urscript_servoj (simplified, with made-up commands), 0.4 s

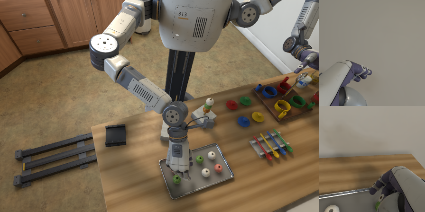R joints 89 17 -101 77 -124 49 -87, 695 25 76, 6 39 -92, 99 -16 0, 22, tips 15 21 125, 15 73 125, 6 44 74, -10 40 66, -21 39 60. L joints 28 132 -80 141 105 68 55, 371 443 295, 87 -48 -6, -46 -78 -42, 96, tips 15 12 123, 21 -106 124, 4 -106 125, -13 -107 122, -28 -104 102. Torso joints 620. Base. Camera 921 -95 755, -59 -1 -81, -9 99 5
right: servoj([1.5583, 0.3038, -1.7694, 1.3423, -2.1599, 0.8621, -1.5138])
right: rq_move(197)
right: set_thumb([0.015, 0.021, 0.125])
right: set_index([0.015, 0.073, 0.125])
right: set_middle([0.006, 0.044, 0.074])
right: set_ring([-0.010, 0.040, 0.066])
right: set_little([-0.021, 0.039, 0.060])
left: servoj([0.4896, 2.3111, -1.3927, 2.4526, 1.8411, 1.1928, 0.9653])
left: rq_move(0)
left: set_thumb([0.015, 0.012, 0.123])
left: set_index([0.021, -0.106, 0.124])
left: set_middle([0.004, -0.106, 0.125])
left: set_ring([-0.013, -0.107, 0.122])
left: set_little([-0.028, -0.104, 0.102])
set_torso([0.620])
set_base([0.000, 0.000, 0.0000])

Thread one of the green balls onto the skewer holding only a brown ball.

right: servoj([1.5733, 0.3419, -1.7694, 1.3947, -2.2202, 0.9650, -1.3569])
right: rq_move(196)
right: set_index([0.015, 0.072, 0.125])
right: set_ring([-0.010, 0.041, 0.066])
